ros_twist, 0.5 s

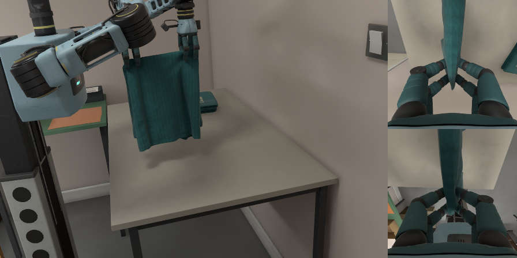R 289 107 397, 0 0 -100, 15 -99 0, 3, tips 19 -11 129, 19 8 129, -19 8 129, -19 -10 129. L 495 140 396, 0 0 -100, -15 99 0, 3, tips 19 10 129, 19 -9 128, -19 -10 129, -19 10 129. Base. Camera 374 -1155 643, 8 92 -38, 99 -12 -9

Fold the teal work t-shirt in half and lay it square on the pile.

right_twist: {linear: {x: 0.000, y: 0.001, z: 0.002}, angular: {x: 0.00, y: 0.00, z: 0.00}}
right_gripper: {position: 0.000}
right_thumb: {thumb_x: 0.000, thumb_y: 0.000, thumb_z: 0.000}
right_index: {index_x: 0.000, index_y: 0.000, index_z: 0.000}
right_middle: {middle_x: 0.000, middle_y: 0.000, middle_z: 0.000}
right_ring: {ring_x: 0.000, ring_y: 0.000, ring_z: 0.000}
left_twist: {linear: {x: 0.000, y: 0.001, z: 0.002}, angular: {x: 0.00, y: 0.00, z: 0.00}}
left_gripper: {position: 0.000}
left_thumb: {thumb_x: 0.000, thumb_y: 0.000, thumb_z: 0.000}
left_index: {index_x: 0.000, index_y: 0.000, index_z: 0.000}
left_middle: {middle_x: 0.000, middle_y: 0.000, middle_z: 0.000}
left_ring: {ring_x: 0.000, ring_y: 0.000, ring_z: 0.000}
cmd_vel: {linear: {x: 0.000, y: 0.000}, angular: {z: 0.000}}
